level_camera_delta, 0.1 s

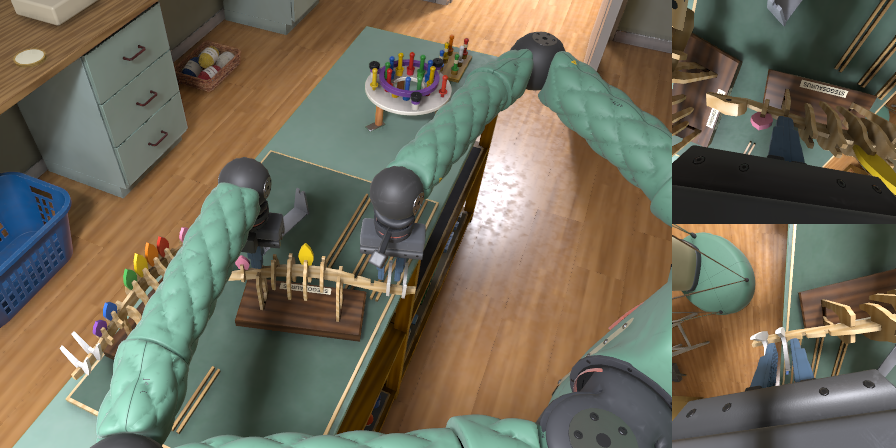R 102 891 697, 1 100 -1, -99 1 15, 20. L -153 903 735, 0 100 0, 99 0 -14, 0. Camera 1069, 0 73 68, 100 0 0

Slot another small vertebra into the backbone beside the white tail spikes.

R503472508500500500500 L501496499
